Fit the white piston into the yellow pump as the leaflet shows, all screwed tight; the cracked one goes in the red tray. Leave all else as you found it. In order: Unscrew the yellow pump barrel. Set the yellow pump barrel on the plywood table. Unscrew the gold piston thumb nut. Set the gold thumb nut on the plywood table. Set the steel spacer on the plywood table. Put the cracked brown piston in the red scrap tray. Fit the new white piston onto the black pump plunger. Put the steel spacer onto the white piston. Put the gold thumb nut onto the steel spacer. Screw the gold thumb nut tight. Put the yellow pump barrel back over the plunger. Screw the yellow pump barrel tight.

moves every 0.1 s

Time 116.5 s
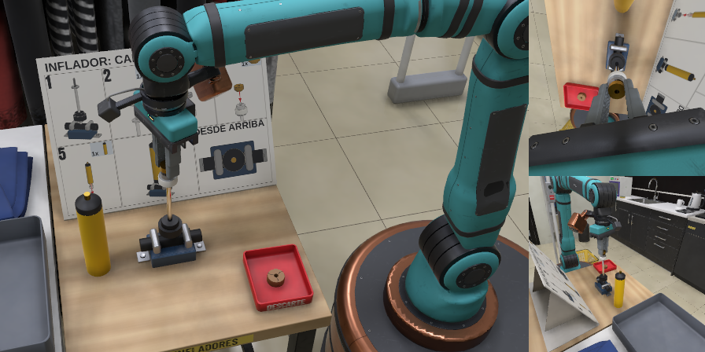C543 R472689450500600500439500579025

hold
hold
hold
R501499501500488500500
R501499501500466500500
R501499501500444500500
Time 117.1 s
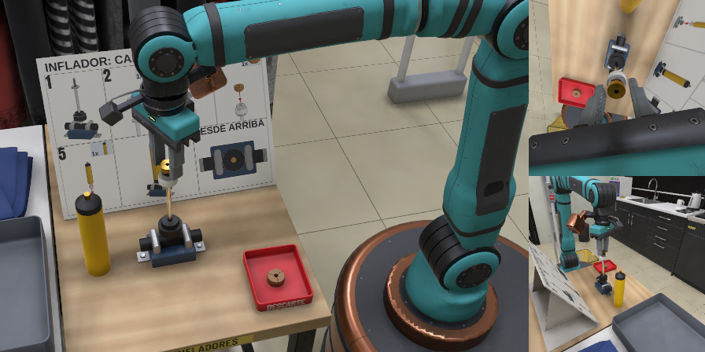C543 R472689451500600500425500567034

R501498500500430500500
R501498500500426501500
R501498500500425501500
R501499500500424501500
R502499501500424500500
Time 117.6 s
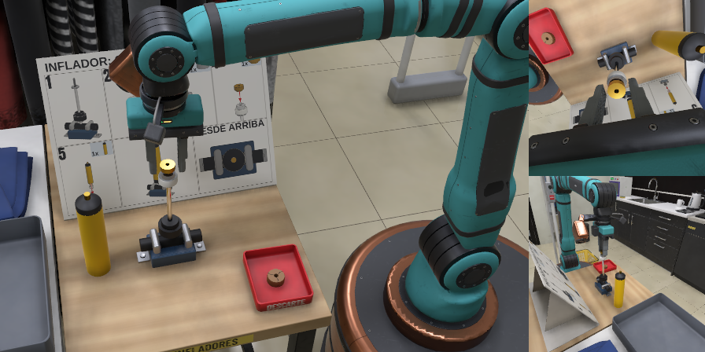C543 R472689450500600500404500472034

R501499501500424500500
R501498501500425500500
R501498501499425501500
R501498500499424501500
R501499500499424500500
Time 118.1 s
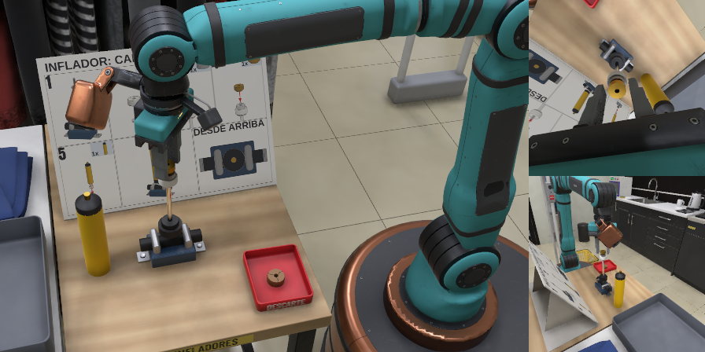C543 R472689450500600500476500403034

R501499500500424500500
R501499501500425500500
R501499501500425500500
R501498501499425500500
R501498501499424500500
